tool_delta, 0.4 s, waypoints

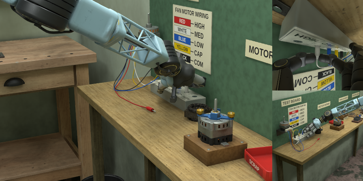R 167 452 1536, 33 53 78, -92 1 39, 3, tips 0 -16 156, 30 96 176, 0 11 159, -30 105 172. Camera 522, -1 29 96, 100 3 0

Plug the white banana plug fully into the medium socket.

R501499499500500500503t500493501i500519489m500506499r500509493
